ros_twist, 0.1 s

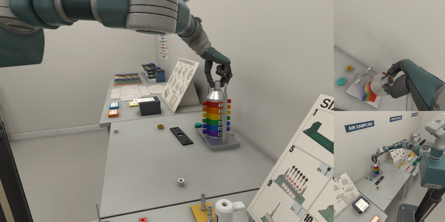R 610 -305 224, 0 0 -100, 90 -45 0, 17, tips 15 31 124, 23 63 125, 5 63 124, -10 43 56, -22 42 51. Base. Camera -11 -833 388, 56 77 -31, 80 -60 -5

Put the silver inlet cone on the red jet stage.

twist: {linear: {x: 0.000, y: 0.000, z: 0.000}, angular: {x: 0.00, y: 0.00, z: 0.00}}
gripper: {position: 0.014}
thumb: {thumb_x: -0.019, thumb_y: -0.157, thumb_z: 0.046}
index: {index_x: 0.009, index_y: 0.087, index_z: 0.029}
middle: {middle_x: -0.004, middle_y: 0.069, middle_z: 0.028}
ring: {ring_x: 0.000, ring_y: 0.000, ring_z: 0.000}
little: {little_x: 0.000, little_y: 0.000, little_z: 0.000}
cmd_vel: {linear: {x: 0.000, y: 0.000}, angular: {z: 0.00}}
